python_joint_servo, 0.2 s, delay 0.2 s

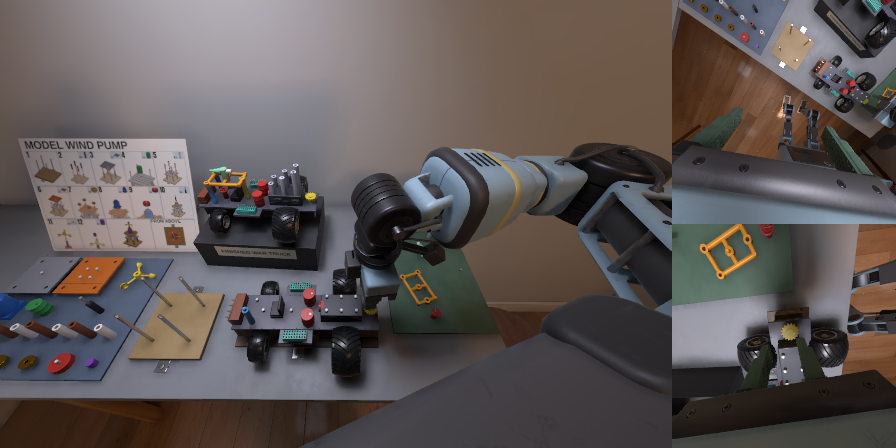R joints 112 45 -89 129 -95 90 8, 382 -161 128, 1 0 -100, -97 24 -1, 35. L joints 158 46 -84 105 -50 114 -110, 367 225 464, 0 0 -100, 0 -100 0, 110. Torso joints 407. Base. Head -20 45. Camera 190 -28 535, 67 -24 -71, -34 -94 0
right.servo_j([1.952, 0.777, -1.559, 2.252, -1.653, 1.571, 0.143])
right.gripper.move(0.035)
left.servo_j([2.751, 0.807, -1.461, 1.836, -0.874, 1.998, -1.925])
left.gripper.move(0.110)
torso.move(0.407)
base.move(0.000, 0.000, 0.000)
head.move(-0.348, 0.785)

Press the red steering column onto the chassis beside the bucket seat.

right.servo_j([1.885, 1.105, -1.639, 2.375, -1.763, 1.477, -0.093])
left.servo_j([2.754, 0.805, -1.460, 1.834, -0.872, 2.001, -1.924])
torso.move(0.406)
